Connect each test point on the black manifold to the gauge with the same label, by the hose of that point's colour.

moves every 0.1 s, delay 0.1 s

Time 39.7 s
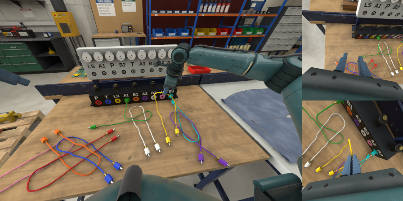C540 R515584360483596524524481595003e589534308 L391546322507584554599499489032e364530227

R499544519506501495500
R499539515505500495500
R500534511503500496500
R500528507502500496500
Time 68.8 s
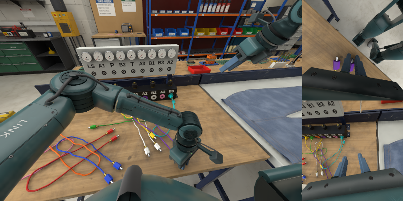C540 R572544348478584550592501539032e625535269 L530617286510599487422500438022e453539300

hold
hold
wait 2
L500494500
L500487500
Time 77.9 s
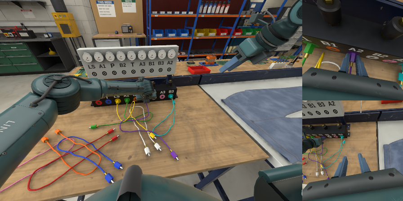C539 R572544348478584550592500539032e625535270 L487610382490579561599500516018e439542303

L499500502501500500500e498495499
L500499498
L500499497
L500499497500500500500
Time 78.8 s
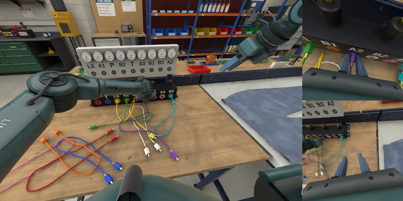C540 R572544348478584550592501539032e625535269 L487610380490578561599500516022e438540301

hold
hold
hold
L501496496
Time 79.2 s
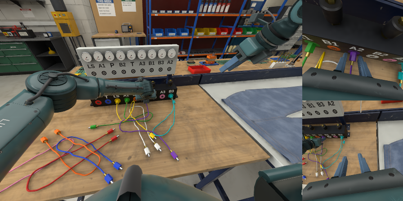C540 R572544348478584550592501539032e625535269 L487610380490578562599500516032e437540301

L501491492
L496483485
L489479480
L474481478499500500500e468477493
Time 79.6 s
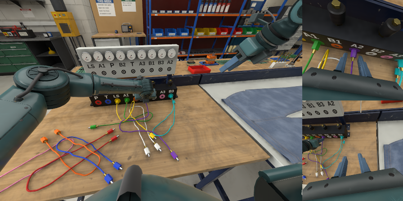C540 R572544348478584550592501539032e625535269 L486605375490578562599500516032e435537301

L460485478e457477488
L447488478e448481483
L442490478e445485478
L441492479499501500500e446489474
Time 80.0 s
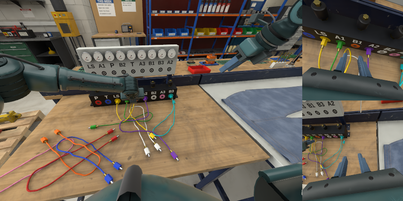C540 R572545348478584550592501539032e625535269 L466598365491578561599500516032e412526294

L444495482e451492472
L454502493
L467510504
L480518516
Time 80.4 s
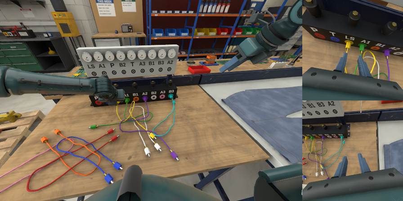C540 R572544348478584550592501539032e625535269 L448597361491579561599500515032e398525286

L490520521
L496516518
L499509510
L500504504
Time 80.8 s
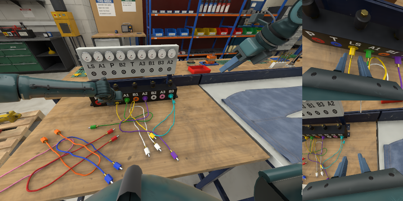C540 R572545348478584550592501539032e625535269 L443605368491579560599500515032e398530287

hold
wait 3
L500500501
L500502502
L499504504
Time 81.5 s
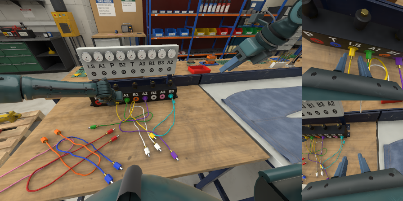C540 R572545348478584550592501539032e625535269 L443605369491579561599500515032e398531288

L499505505
L499506506
L499507507e504503503
L499507507501501500500e504502503
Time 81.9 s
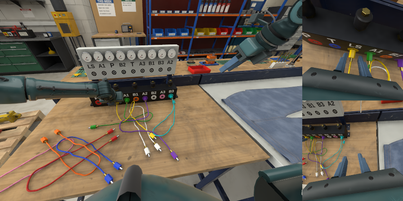C540 R572545348478584550592501539032e625535269 L443607371491579560599500515032e399533289

L498506506
L499504504
L499503503
hold
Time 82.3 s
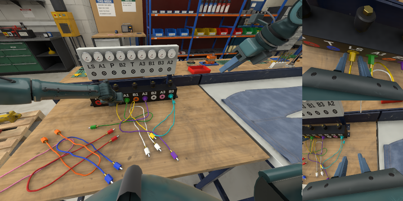C540 R572545348478584550592501539032e625535269 L442610373491579561599500514032e401534290

hold
hold
L501500500500500500468
hold
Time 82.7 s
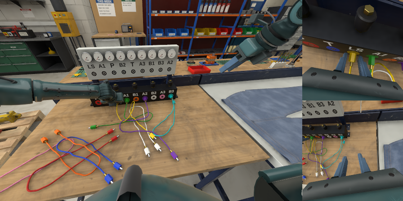C540 R572545348478584550592501539032e625535269 L442610374491579561599500514027e401534290

L500500500
hold
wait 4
L500500502
L500500504
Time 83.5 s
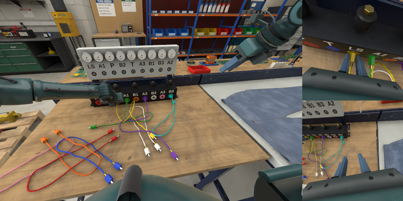C540 R572545348478584550592501539032e625535269 L442610374491579561599500514018e401534290

L499501508501500500500
L498502512
L498502515502501500500
L497502516
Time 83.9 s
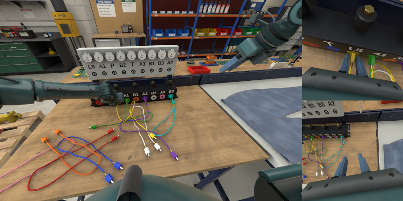C539 R572544348478584550592500539032e625535270 L442610375491579561599500514018e401535291

hold
L497502516
hold
hold
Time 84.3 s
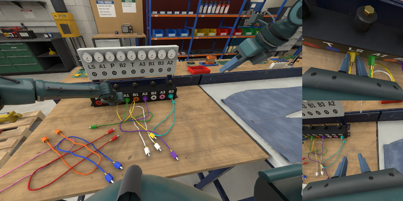C539 R572544348478584550592500539032e625535270 L442610375491580560599500514018e402535292

L498502511
L499501506502501500500
L500500501501501500500
L500500498500501500500
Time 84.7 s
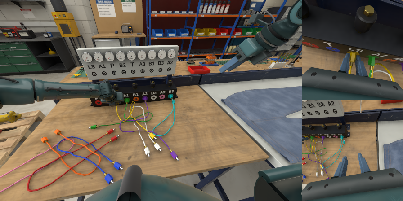C539 R572545348478584550592501539032e625535270 L442610374491580560599500514018e401535291

L501500497
hold
hold
L501499497500500500514
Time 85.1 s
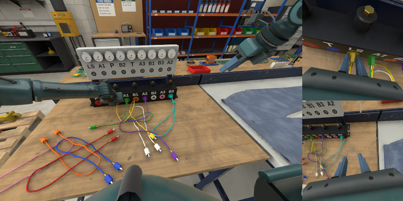C540 R572545348478584550592501539032e625535269 L442610373491579560599500514018e401535290

hold
hold
hold
hold
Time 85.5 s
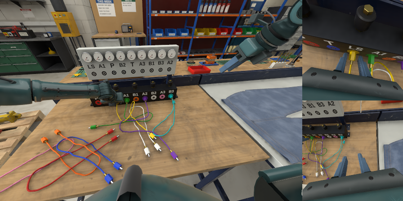C540 R572545348478584550592501539032e625535269 L443610373492579560599500514032e400535290

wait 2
R496507500498502499500 L500497497
R491517500496505498500 L500492493
R483531499493509497500 L499483487500501500500e492485492
R477541498490512496500 L496476481
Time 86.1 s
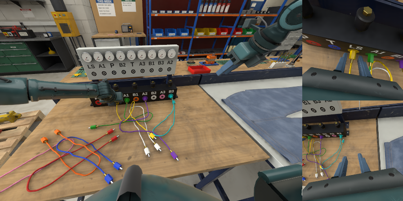C540 R568551348483587546594500533032e624535272 L442607370492579560599500513032e398532288

R472549496487515496500 L488469476499502500500
R468552495486516496500 L480466473499503500500
R465552495485516497500 L472464471499504500500
R464551494485516498500e474500536 L467463470498505500500e466484457
